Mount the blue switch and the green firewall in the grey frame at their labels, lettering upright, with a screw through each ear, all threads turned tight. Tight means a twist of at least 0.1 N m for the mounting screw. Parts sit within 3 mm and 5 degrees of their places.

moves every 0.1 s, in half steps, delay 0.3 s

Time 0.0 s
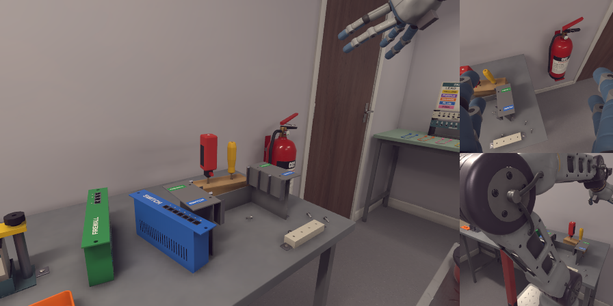C516 R583477416464557574591503542126t518426647i518574647m482574647r482426647e656447290

hold
B500504500
B500515500
B500530500
B500544500
B500554500
B500561500
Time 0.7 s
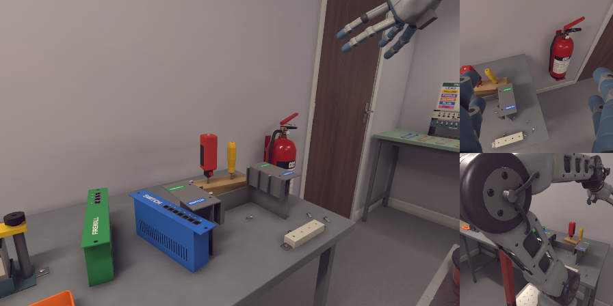C516 R580477414464557574591503542126t518426647i518574647m482574647r482426647e654447289

B500563499
B500561499
B500555500
B500545500
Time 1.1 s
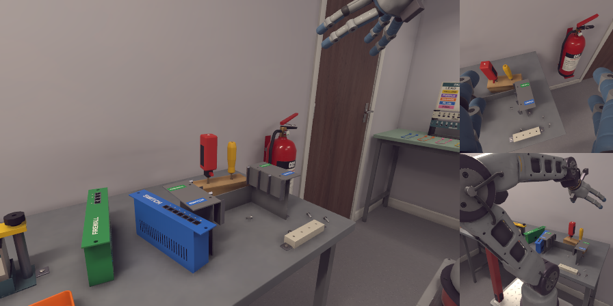C516 R562477400464557574591503542126t518426647i518574647m482574647r482426647e638447276

B500532500
B500516500
hold
hold
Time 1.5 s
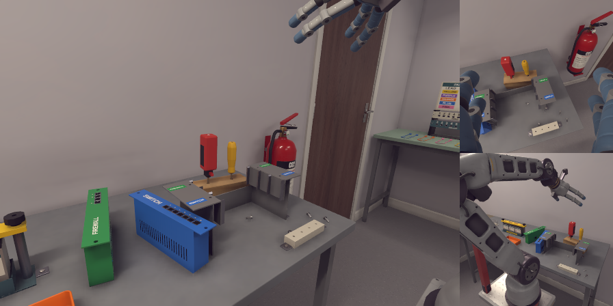C516 R545477386465557574591503541126t518426647i518574647m482574647r482426647e620447261

hold
hold
hold
hold
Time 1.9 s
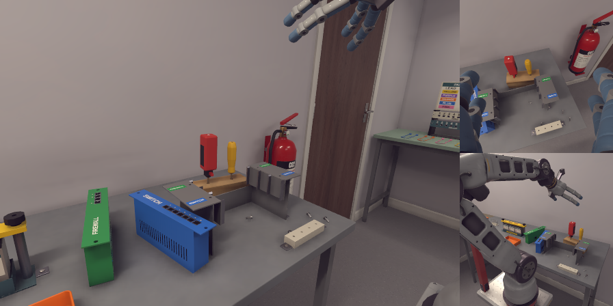C516 R544477385464557574591503541126t518426647i518574647m482574647r482426647e617447259

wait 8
R493506504500498497500t500502500i500498500m500498500r500502500
R486514509500496494500t500505500i500495500m500495500r500505500
R483520512498494493500t500509500i500492500m500492500r500508500
R483524512497494492500t500510500i500490500m500490500r500510500
R483536514496492487500t500510500i500489500m500489500r500511500
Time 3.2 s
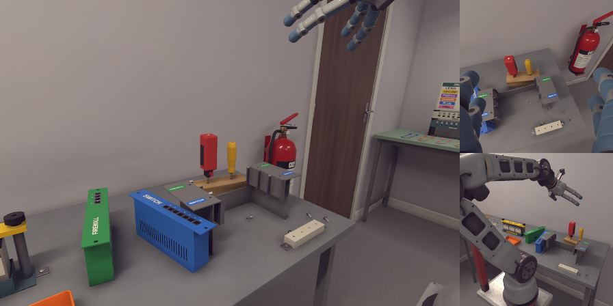C516 R543477385464557574591502542126t518427647i518573647m482573647r482427647e616446259

R480546514495488485500t500507500i500489500m500489500r500511500
R479552516495484482500t500506500i500489500m500489500r500511500
R478554517495484482500t500505500i500489500m500489500r500511500
R476558519494484480500t500506500i500489500m500489500r500511500
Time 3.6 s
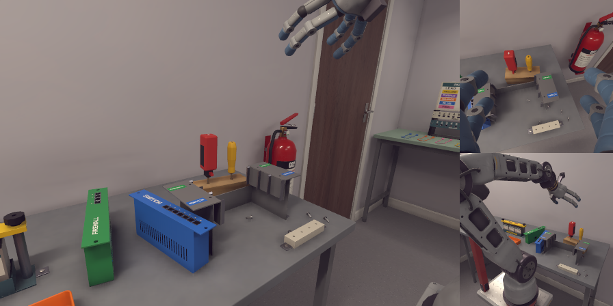C516 R540483388465561571589497546108t518438647i518562647m482562647r482438647e615443265

R476560519494482480500t500507500i500489496m500489496r500511496
R475562520494480480500t500508499i500489491m500489491r500511491
R476562519495480482500t500508499i500489487m500489487r500511487
R475562520494480483500t500509495i500490487m500490487r500510487
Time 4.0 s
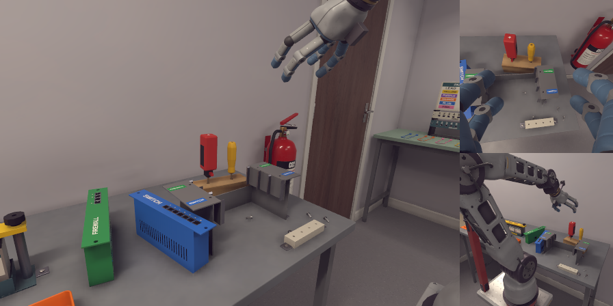C516 R535494391466568565582487556087t518446647i518549647m482549647r482451647e609438273

R476562519493480482500t500509493i500490492m500490492r500510492
R475562520493480482500t500509489i500490496m500490496r500510496
R476562519494478483500t500509488i500490499m500490499r500510499
R475562520494478483500t500510491i500490499m500490499r500510499
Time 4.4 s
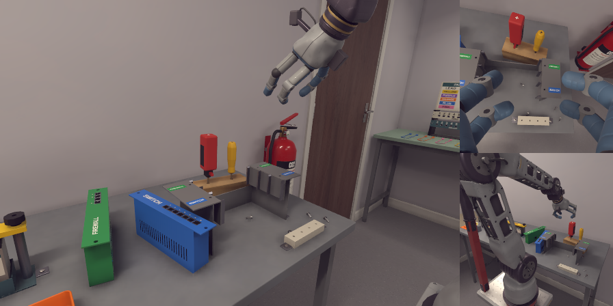C516 R530507395467575558571480567062t518456645i518534635m482534635r482466635e602433284

R476562519494478483500t500509496i500495500m500495500r500505500
R473562519494478486500t500507499i500495500m500495500r500505500
R475562520493478487500t500506500
R475562520494478486500t500506500
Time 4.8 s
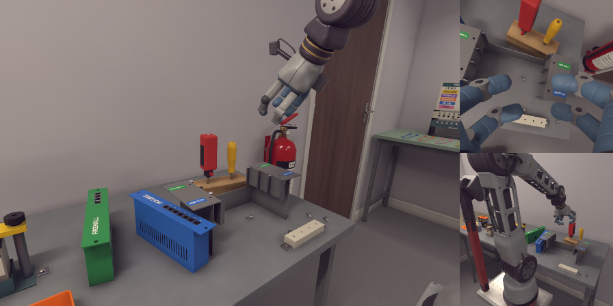C516 R526520398469582549557475578038t518468632i518522631m482522631r482478631e593430297

R476562519494476486500t500506500
R476562519493476487500t500505500
R475562520491476489500t500501499i500498499m500498499r500502499
R476562519491476489500t500503498i500493497m500493497r500507497
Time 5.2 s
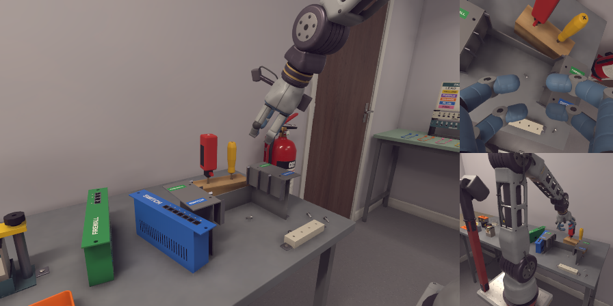C516 R520533402471587540541473587025t518477631i518518631m482518631r482482631e584429310

R476562519493476487500t500500499i500499500m500499500r500501500
R476562519493476490500t500502501i500502501m500502501r500498501
R473562519493474490500t500501501
R476564519493476490500i500502501r500498501
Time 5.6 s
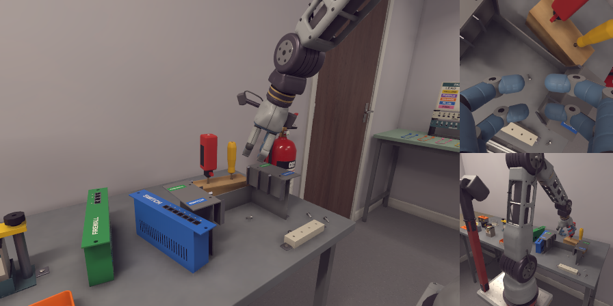C516 R515546406473591530523476594018t518481630i518515630m482515630r482485630e574431325

R479564519493476493500
R483564517494478494500
R486564514494480494500
R492562509496486496500
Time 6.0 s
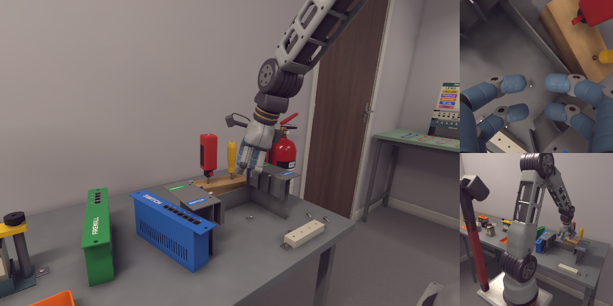C516 R511560409476595520504480598018t518483631i518517631m482517631r482483631e565436339

R499558507497490497500
R504554504499494499500
R508552500
R510542498
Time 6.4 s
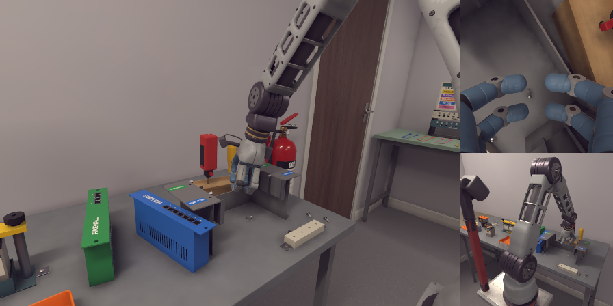C516 R508573412477596513490484598018t518483631i518517631m482517631r482483631e557442351

R508534500500500500500
R508528500
R507524498
R504514499
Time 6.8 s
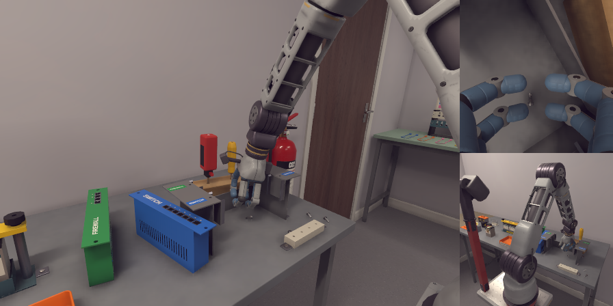C516 R509583412477597512487485598018t518483631i518517631m482517631r482483631e554447357

hold
hold
hold
R500514500
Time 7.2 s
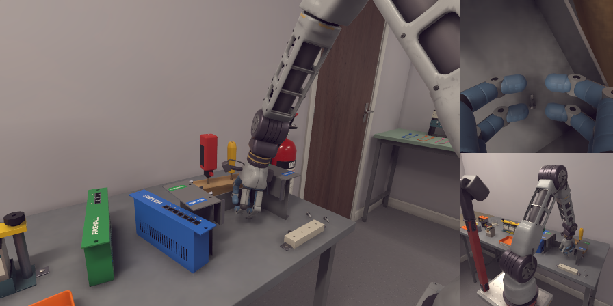C516 R510588412477597512487485598018t518483631i518517631m482517631r482483631e553449360

R501528501t500502500i500498500m500498500r500502500
R503536500t500506500i500495500m500495500r500505500
R501530499i500495500r500505500
R500520500i500495500m500495500r500505500
Rt500503500i500495500m500495500r500505500
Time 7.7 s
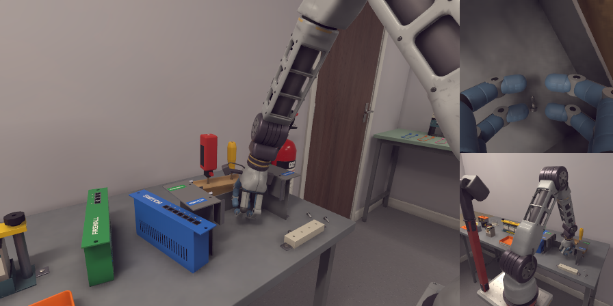C516 R511591412477597512487485598017t518483631i518517631m482517631r482483631e552450362

Rt500503500i500495500m500495500r500505500
Rt500503500i500495500m500495500r500505501
Rt500504500i500495500m500495500r500505500
Rt500504500m500499500r500500501
